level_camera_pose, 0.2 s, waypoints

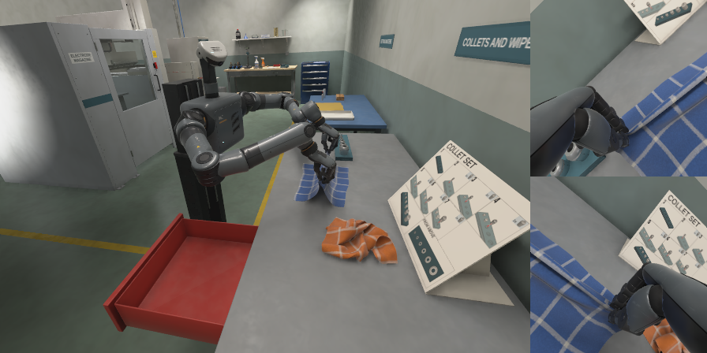R 210 484 840, 0 100 0, 97 0 -24, 0, tips 17 36 124, 24 49 125, 6 47 124, -14 43 56. L 298 481 1128, 0 100 0, -94 0 34, 0, tips 17 -36 124, 24 -49 125, 6 -46 123, -14 -43 56. Base. Camera 1430, -2 48 88, 100 5 0
R553621460500600500597500476000t500500500i500500500m500500500r500500500 L574620532500600500406500534000t500500500i500500500m500500500r500500500 B500500500

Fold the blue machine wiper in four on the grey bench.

R553608460500600500597500476000t506539479i498479489m500484489 L574607532500600500406500534000t506458477i498522489m500515490
